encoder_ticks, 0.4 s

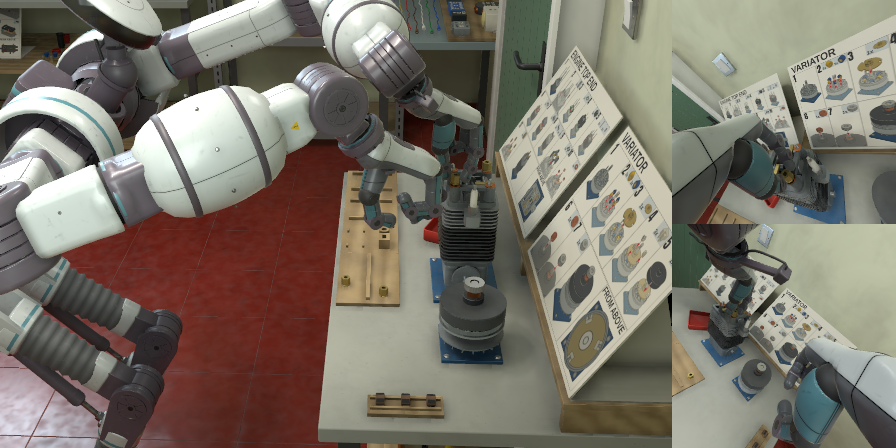R joints -5 106 61 101 102 -68 7, 719 -443 286, 0 0 -100, 94 35 0, 9, tips 24 37 133, 26 79 135, 9 54 93. L joints 149 1 -97 76 75 -101 105, 815 -174 247, 4 3 -100, -82 -57 -5, 0, tips 9 -48 153, 37 -70 154, 9 -56 87. Torso joints 276. Base. Camera 686 -1513 896, -5 87 -49, 100 5 -1
1986,3257,2742,3202,3209,1275,2123,9,24,37,133,26,79,135,9,54,93,3744,2060,941,2916,2906,898,3241,0,9,-48,153,37,-70,154,9,-56,87,276,0,0,2048

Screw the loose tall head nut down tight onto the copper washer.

1987,3257,2742,3202,3208,1275,2123,9,24,38,133,26,79,135,9,54,92,3744,2060,941,2916,2906,898,3241,7,22,-40,153,26,-79,154,9,-56,87,276,0,0,2048
